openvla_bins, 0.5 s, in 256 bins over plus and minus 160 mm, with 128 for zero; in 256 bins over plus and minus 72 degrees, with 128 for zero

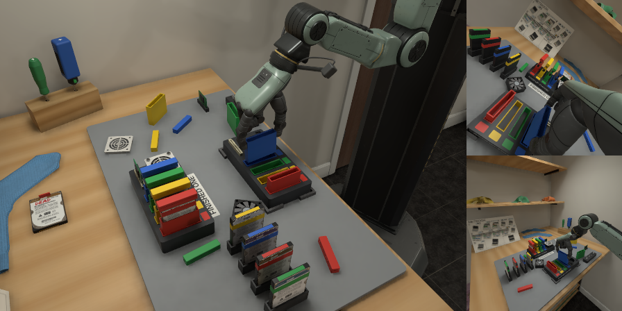R 64 -43 869, 6 74 67, -88 35 -31, 47, tips 20 12 149, 19 102 150, 8 54 76, -13 51 68. Base. Camera 649, 0 -76 -65

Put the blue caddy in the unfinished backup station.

127 135 132 127 127 129 70 128 128 128 128 128 128 128 128 128 128 128 128 128 128 128
